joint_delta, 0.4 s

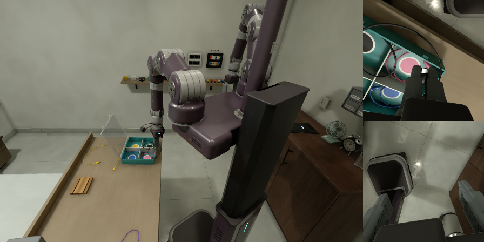R joints 38 23 32 100 0 25 -38, 344 -408 358, 0 0 -100, 0 -100 0, 94. L joints -12 73 22 82 -42 7 -47, 400 134 109, -3 10 -99, -98 21 5, 9. Torso joints 981. Base. Camera -366 533 815, 67 -52 -53, -59 -81 4

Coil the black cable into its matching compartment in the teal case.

R501500500500500500499500 L540607448375279509264491
